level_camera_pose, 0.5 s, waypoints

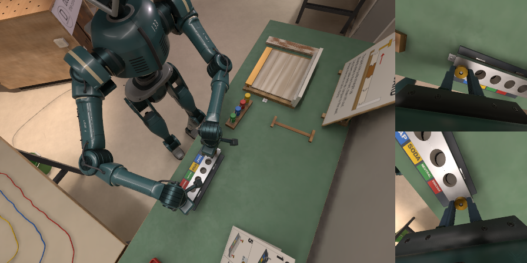R -150 766 52, -1 100 0, 72 1 -69, 27. L -27 765 259, 0 100 0, -41 0 -91, 28. Base. Camera 1663, -12 90 42, 99 13 0
R462692263499600500572501431027 L493691315500600500459500409028 B500500500

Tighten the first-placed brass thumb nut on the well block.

R463692263500600501480501402021 L493691314500600500400500490016
